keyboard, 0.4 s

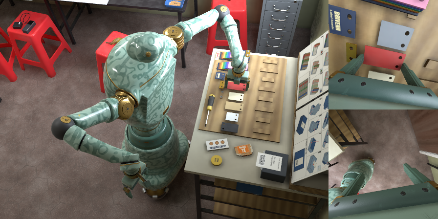R -254 1473 652, 0 100 0, -52 0 -86, 110. L 251 1673 1305, -1 100 0, 97 0 -25, 103. Base. Camera 1701, -8 82 57, 100 9 0

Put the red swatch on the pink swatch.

L> d1 r10 w4 x9
